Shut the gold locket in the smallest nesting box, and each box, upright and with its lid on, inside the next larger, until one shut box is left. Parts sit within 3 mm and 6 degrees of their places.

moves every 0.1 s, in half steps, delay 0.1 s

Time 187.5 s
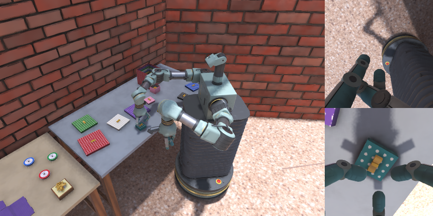C540 R460765524500600500567500426036t500474632i522513633m477513632e491705588 L506713431500600500425500566032t500466630i516486657m485493655e568679409

R503512503500502500500
R501530501
R501544501
R501546501
R503538503
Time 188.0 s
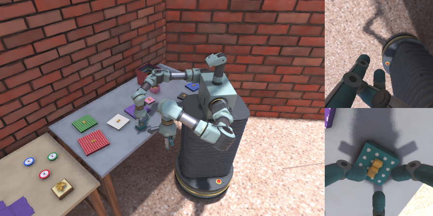C540 R460770524500600500567500425036t500474632i522513633m477513632e491708588 L506713431500600500425500566032t500466630i516486657m485493655e568679409

R503526503
R502512504
hold
R503500503
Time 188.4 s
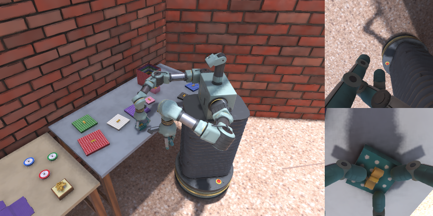C540 R460775524500600500567500425036t500474632i522513633m477513632e491711588 L506713431500600500425500566032t500466630i516486657m485493655e568679409

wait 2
R501498501
Rt500504500i497498500m503498500
Rt500505500i496498500m504498500
Ri496498500
Rt500503500i496498500m504498500
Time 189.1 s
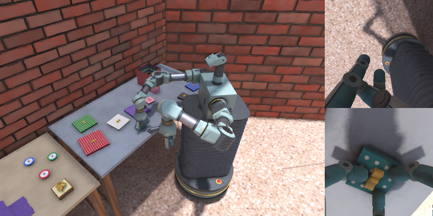C540 R460776524500600500567500425031t500477632i520512632m479512632e491712588 L506713431500600500425500566032t500466630i516486657m485493655e568679409

Rt500503500i496498500m504498500
Ri496498500m504498500
R503500503t500498500i496498500m504498500
R503502503i496498500m504498500
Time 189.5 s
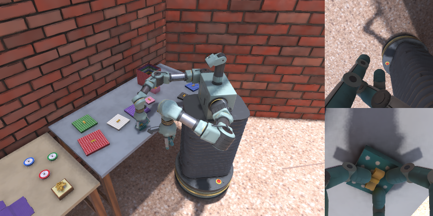C540 R460776524500600500567500425021t500480632i516509632m484509632e491712588 L506713431500600500425500566032t500466630i516486657m485493655e568679409

R503504503i496498500m504498500
R501506501i496498501m504498501
Ri497498501m503498501
Rt500500501i497498501m504498501
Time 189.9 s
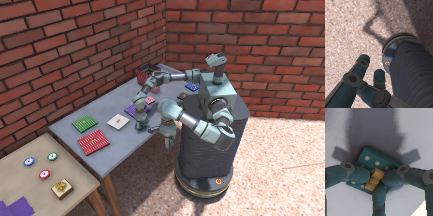C540 R460776524500600500567500425016t500478632i511507632m488507632e491712588 L506713431500600500425500566032t500466630i516486657m485493655e568679409

R502504504i496498501m499500501
Ri496498501
Ri496497500
Ri496497500
R500504503t500503500i499498499m503499499
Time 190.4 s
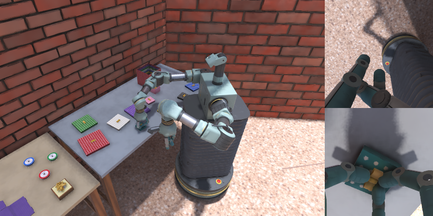C540 R460776524500600500567500425011t500478632i506505632m489506632e491712588 L506713431500600500425500566032t500466630i516486657m485493655e568679409

Rt500506498i496497496m506497496
Rt500508497i494495494m508496495
R500502503
Ri494494495m506496496
R503502503
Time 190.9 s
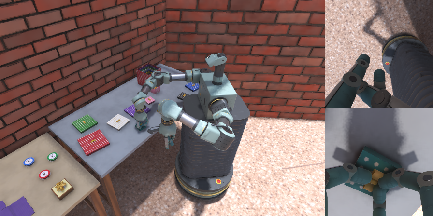C540 R460776524500600500567500425007t500481631i505505631m493505631e491712588 L506713431500600500425500566032t500466630i516486657m485493655e568679409

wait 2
R503486503
R503472506
R505444513500504500500
R508426529500510500500
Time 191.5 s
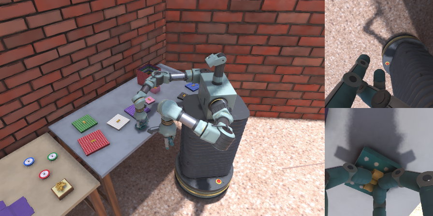C540 R460774525500600500567500425007t500481632i505505632m493505631e491711588 L506714431500600500425500566032t500466630i516486657m485493655e568679409

R515434572500526500500
R522456614500540500500
R527478643500550500500
R531486652500554500500
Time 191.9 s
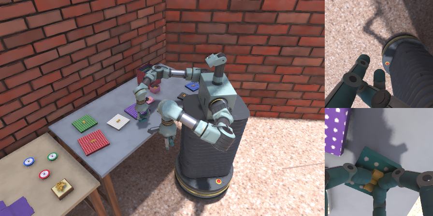C540 R462764537500600500554500416007t500481632i505505632m493505631e491704599 L506713431500600500425500566032t500466630i516486657m485493655e568679409

R532488653500554500500
R532488653500554500500
R532488653500554500500
R532490653501554499500
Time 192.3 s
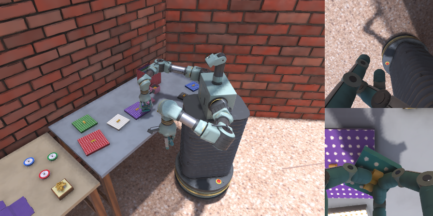C540 R467762563499600500524500403007t500481632i505505632m493505631e495705625 L506713431500600500425500566032t500466630i516486657m485493655e568679409

R532490653501556499500
R531490652501556499500
R531490652500554500500
R531490652500554500500
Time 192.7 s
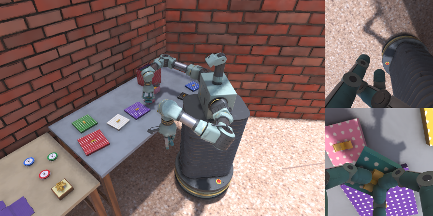C540 R472761589500600500491500400007t500481632i505505632m493505631e506706648 L506713431500600500425500566032t500466630i516486657m485493655e568679409

R532488653500554500500
R531488652501554499500
R530490646501552499500
R529492636500550500500
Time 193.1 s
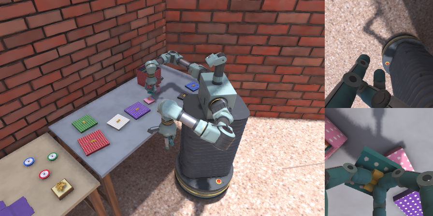C540 R477759616500600500460500408007t500481632i505505632m493505631e522707666 L506713431500600500425500566032t500466630i516486657m485493655e568679409

R524492618500542500500
R520494596500534500500
R513502565501524499500
R510510539501514499500
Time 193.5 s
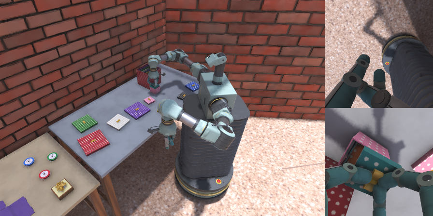C540 R481758635500600500439500421007t500481632i505505632m493505631e536708677 L506713431500600500425500566032t500466630i516486657m485493655e568679409

hold
hold
R501500501
hold
hold
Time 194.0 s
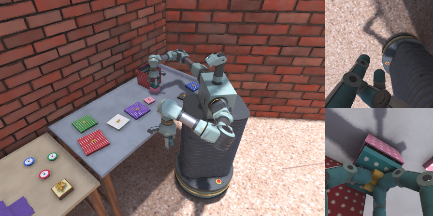C540 R482760639501600500436500423007t500481632i505505632m493505631e539709679 L506713431500600500425500566032t500466630i516486657m485493655e568679409

hold
hold
hold
R503498497
R503498497499502501500
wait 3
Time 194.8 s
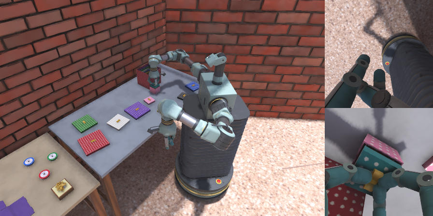C540 R482760638500600500435500424007t500481632i505505632m493505631e539709679 L506713431500600500425500566032t500466630i516486657m485493655e568679409

hold
R500500500
R500502500
R501506501
R503510500
R503512500
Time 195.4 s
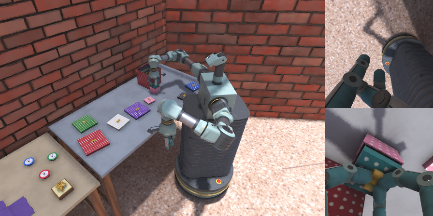C540 R481761638500600500435500424007t500481632i505505632m493505631e539709679 L506713431500600500425500566032t500466630i516486657m485493655e568679409

R503512500
R504510498
R504510498
R501512499
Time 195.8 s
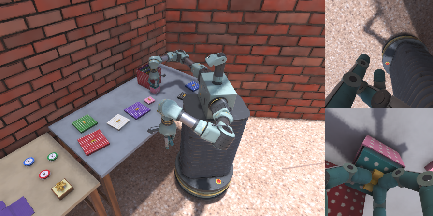C540 R482763638500600500435500424007t500481632i505505632m493505631e539710679 L506713431500600500425500566032t500466630i516486657m485493655e568679409

R499512499
R499510499
R500504500
hold
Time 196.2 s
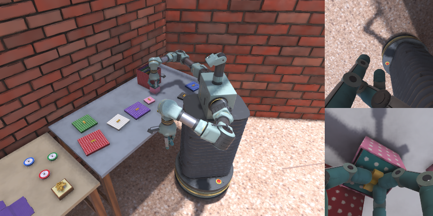C540 R481766638500600500435500424007t500481632i505505632m493505631e539711679 L506713431500600500425500566032t500466630i516486657m485493655e568679409

hold
Rt500504498i496496496m504497497
R503496500t500501499i499499499m501499499
R503494500t500499500i501500500m499500500
R503492500t500498500i502501500m498501500
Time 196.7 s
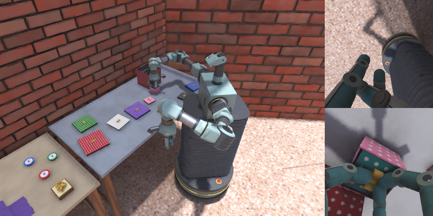C540 R481766638500600500435500424008t500480632i506505632m493505631e539711679 L506713431500600500425500566032t500466630i516486657m485493655e568679409

R500480500t500497500i503502500m497502500
R500468500t500496500i504502500m496502500
R501454499
R503446500t500501500i508503500m494503500
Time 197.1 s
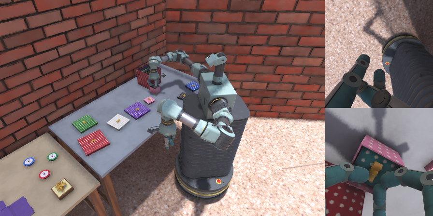C540 R481763638500600500435500424016t500477632i509507632m489507631e539710679 L506713431500600500425500566032t500466630i516486657m485493655e568679409

R503452500t500504500m495502501
R501462501
Ri503501501
hold
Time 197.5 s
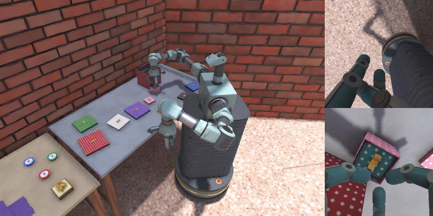C540 R481755638500600500435500424022t500480632i516510632m484509632e539708678 L506713431500600500425500566032t500466630i516486657m485493655e568679409

R503496500
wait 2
Rt500504502i500500502m500500502
Rt500515506i502502511m497501511
Rt500532506i496501518m502498518
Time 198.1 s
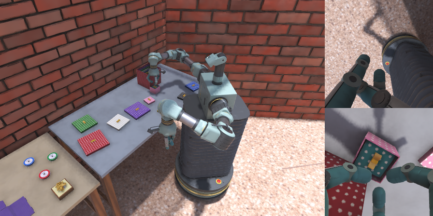C540 R481755638500600500435500424022t500482634i517510634m484510634e538707678 L506713431500600500425500566032t500466630i516486657m485493655e568679409

Rt500544498i495501517m502498518
Rt500538492i494500511m504497512
Rt500522491
Rt500509494m503498501
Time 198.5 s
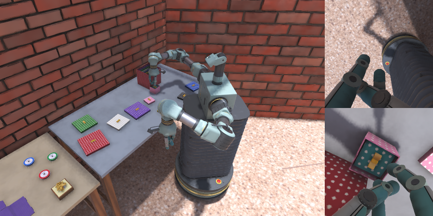C540 R481755638500600500435500424029t500527635i515513655m482510655e538707678 L506713431500600500425500566032t500466630i516486657m485493655e568679409

Rt500504497
hold
R503498500500492500500
R503496500500480500500
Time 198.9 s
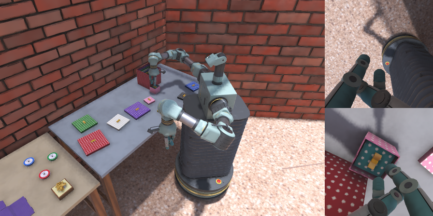C540 R481755638500600500435500424029t500533630i513512655m485508655e538707678 L506713431500600500425500566032t500466630i516486657m485493655e568679409

R503496500500460500500
R503494500500438500500
R503494500500422500500
R503494500500412500500
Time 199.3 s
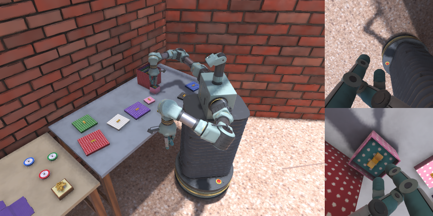C540 R482754638500600500457500410029t500534630i513512655m485508655e539707678 L506713431500600500425500566032t500466630i516486657m485493655e568679409

R503494500500410500500
R504494498500408500500
R506494500500408500500
R506494500500406500500e503484500
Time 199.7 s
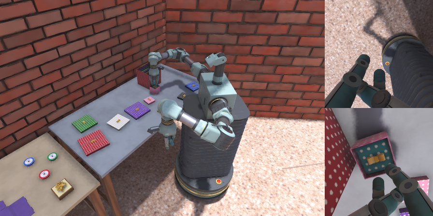C540 R482754638501600500509500400029t500534630i513512655m485508655e539705678 L506713431500600500425500566032t500466630i516486657m485493655e568679409

R504492501500406500500
R504494501500406500500
R504494498500408500500
R504494498499408501500
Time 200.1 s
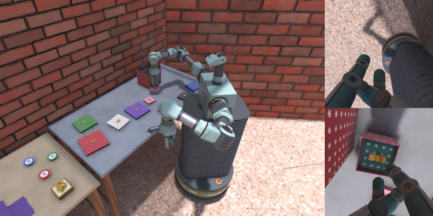C540 R482753638501600500560500420029t500534630i513512655m485508655e539703678 L506713431500600500425500566032t500466630i516486657m485493655e568679409

R503494500499408501500
R504494501500406500500
R504494501500406500500
R506492500500406500500
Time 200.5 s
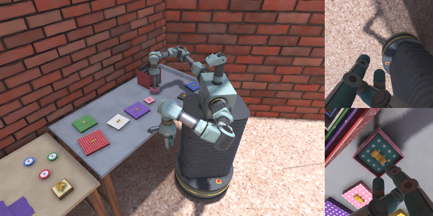C540 R483753638501600500593500463029t500534630i513512655m485508655e540702678 L506713431500600500425500566032t500466630i516486657m485493655e568679409

R506492500500408500500
R506494500500408500500
R504494501500408500500
R503494500499406501500
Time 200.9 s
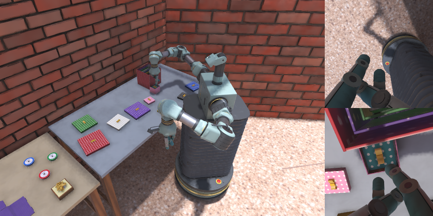C540 R483752638501600500599499517029t500534630i513512655m485508655e540701678 L506713431500600500425500566032t500466630i516486657m485493655e568679409

R503494500499406501500
R506494500500406500500e501486499
R506494500500408500500
R506494500500408500500
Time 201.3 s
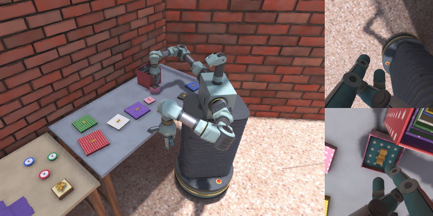C540 R483751638500600500575500566029t500534630i513512655m485508655e541699678 L506713431500600500425500566032t500466630i516486657m485493655e568679409

R503494500500408500500
R503492500500406500500
R503494500500406500500
R506494500500406500500
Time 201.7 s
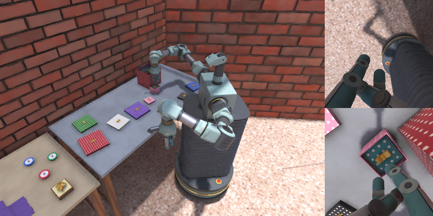C540 R484751638500600500529500596029t500534630i513512655m485508655e541697678 L506713431500600500425500566032t500466630i516486657m485493655e568679409

R506494500500406500500
R506494500500408500500
R504494501500408500500
R503492500500412500500
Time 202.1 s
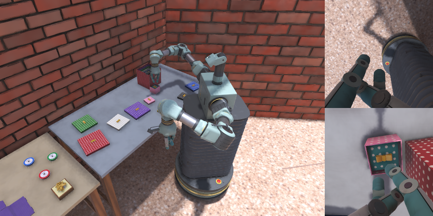C540 R484750638500600500475500597029t500534630i513512655m485508655e542696678 L506713431500600500425500566032t500466630i516486657m485493655e568679409

R503494500500418500500e500488497
R503494500499430499500
R503494500499446499500
R503496500500462500500
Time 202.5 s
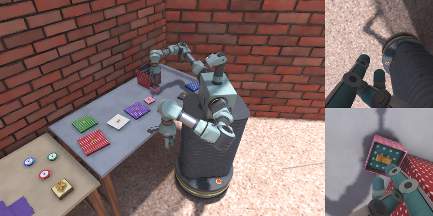C540 R484749638500600500434500575029t500534630i513512655m485508655e542695678 L506713431500600500425500566032t500466630i516486657m485493655e568679409

R503496500500476500500
hold
hold
hold
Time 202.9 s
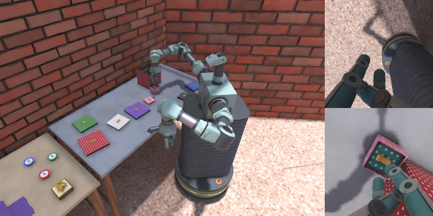C540 R485749638500600500424500565029t500534630i513512655m485508655e542694678 L506713431500600500425500566032t500466630i516486657m485493655e568679409

hold
R503518500
R503538500
R504556501
R501558501
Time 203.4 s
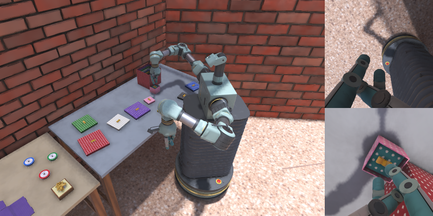C540 R485753638501600500424501565029t500534630i513512655m485508655e542696678 L506713431500600500425500566032t500466630i516486657m485493655e568679409

R501550501
R503534500
R503518500
hold
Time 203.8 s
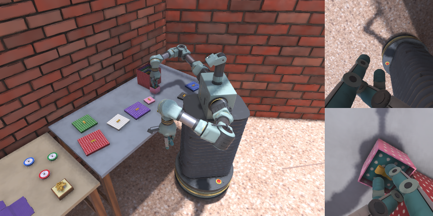C540 R485761638501600500424501565029t500534630i513512655m485508655e542699679 L506713431500600500425500566032t500466630i516486657m485493655e568679409

hold
hold
Ri509500501m493505501
hold
Ri508501500m493505500
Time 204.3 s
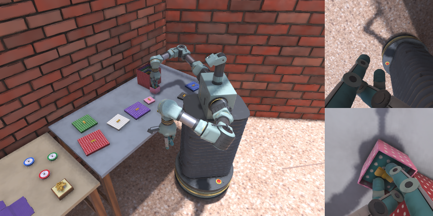C540 R485762638501600500424500565033t500534630i516512656m482510656e542700679 L506713431500600500425500566032t500466630i516486657m485493655e568679409

Ri511505501m491506501
Ri512507501m489506501
Ri514508501m487507501
Ri517507501m486505501
